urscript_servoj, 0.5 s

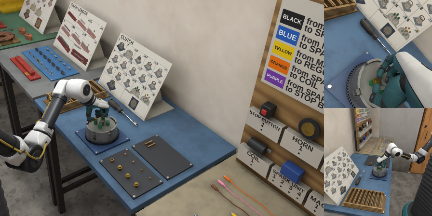R joints 24 6 93 -6 -85 18, 539 -295 950, -7 2 -100, 94 -34 -7, 6, tips 18 32 106, 20 61 108, 6 44 68, -10 41 60, -22 41 55. Torso joints 432. Base. Camera -544 -845 1852, 80 20 -57, 28 -96 7
servoj([0.4111, 0.0963, 1.6247, -0.0970, -1.4878, 0.3131])
rq_move(239)
set_thumb([0.018, 0.032, 0.106])
set_index([0.020, 0.061, 0.108])
set_middle([0.006, 0.044, 0.068])
set_ring([-0.010, 0.041, 0.060])
set_little([-0.022, 0.041, 0.055])
set_torso([0.432])
set_base([0.000, 0.000, 0.0000])

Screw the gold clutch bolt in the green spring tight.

servoj([0.5392, 0.3348, 1.4763, 0.7388, -1.6085, -0.7561])
rq_move(243)
set_thumb([0.018, 0.034, 0.106])
set_index([0.018, 0.059, 0.108])
set_middle([0.006, 0.043, 0.074])
set_ring([-0.010, 0.040, 0.066])
set_little([-0.022, 0.040, 0.058])
set_base([0.000, 0.000, -0.0001])
